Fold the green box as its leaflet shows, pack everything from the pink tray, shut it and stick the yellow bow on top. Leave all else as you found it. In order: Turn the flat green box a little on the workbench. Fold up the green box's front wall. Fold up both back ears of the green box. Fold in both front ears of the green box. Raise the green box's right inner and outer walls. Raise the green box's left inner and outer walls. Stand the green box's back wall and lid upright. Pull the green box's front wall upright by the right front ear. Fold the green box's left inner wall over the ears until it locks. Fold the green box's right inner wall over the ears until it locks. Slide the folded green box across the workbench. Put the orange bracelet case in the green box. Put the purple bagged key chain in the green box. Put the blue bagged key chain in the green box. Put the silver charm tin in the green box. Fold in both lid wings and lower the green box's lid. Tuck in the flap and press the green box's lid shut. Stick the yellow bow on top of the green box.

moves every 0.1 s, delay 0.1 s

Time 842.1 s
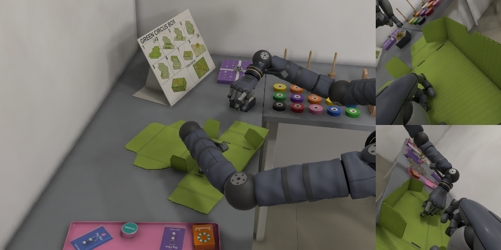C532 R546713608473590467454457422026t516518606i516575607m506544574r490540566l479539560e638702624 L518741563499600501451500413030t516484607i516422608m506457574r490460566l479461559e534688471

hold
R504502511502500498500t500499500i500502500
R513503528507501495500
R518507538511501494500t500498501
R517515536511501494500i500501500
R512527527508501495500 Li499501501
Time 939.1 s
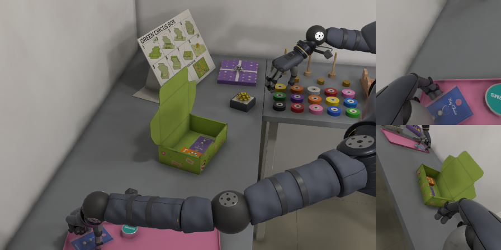C532 R583698628483599498411484456062t515508624i524585626m507586626r490540567l479539560e690664640 L435736478500600500561500421057t515490624i524418625m506418625r490460563l479460557e524678441

Lt501485499i499510499m500508499r500500497
L500501500l500500498
Lr500500497l500500498
Lt500485499l500500498
hold
Lr500499497l500499498
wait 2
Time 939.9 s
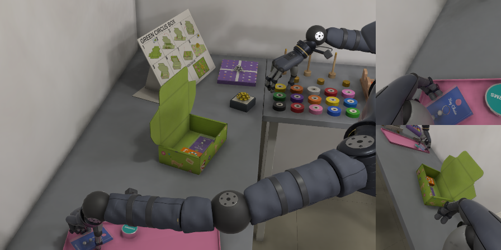C532 R583698628483599498411484456062t515508624i524585626m507586626r490540567l479539560e690664640 L435736478500600500561500421056t515490625i524419625m507419625r490460558l479460553e524678441

L500480500r500499499l500499498
L500458500e499479490
L502449503e501475488
L506453507i500508499r499499499
L513463516500498500500
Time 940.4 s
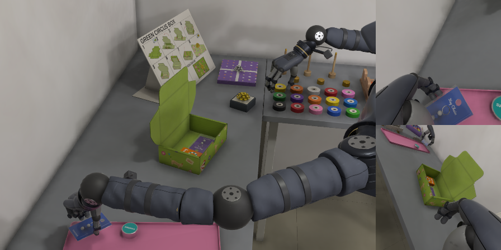C532 R583698628483599498411484456062t515508624i524585626m507586626r490540567l479539560e690665640 L436718479500600500561500421056t514490625i524419625m507419625r490458557l478458551e524669437

L521473525500497500500
L531485537500496500500
L538493547500494499500
L542498552500494499500e503493493
L543500553501494500500
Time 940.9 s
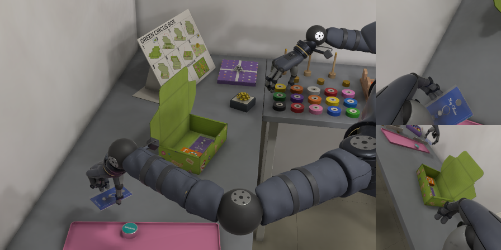C532 R583698628483599498411484456062t515508624i524585626m507586626r490540567l479539560e690665640 L453710500500600499568500426056t514490625i524419625m507419625r490458556l478458551e527665429

L543500553501493500500
L543500554501493499500
L543500554500494499500
L542500553500494499500
L540500554500493500500t502485499m499507499r500499499e488496533
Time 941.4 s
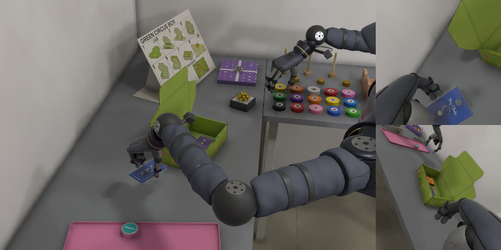C532 R583698628483599498411484457062t515508624i524585626m507586626r490540567l479539560e690665640 L475710528500600500576500435056t514490625i524419625m507419625r490458556l478458551e524665437

L538500556500493500500
L535500558500494499500
L532501559500494499500
L530500560500493500500e495500560
Re500501500 L529500561501493500500e499497563
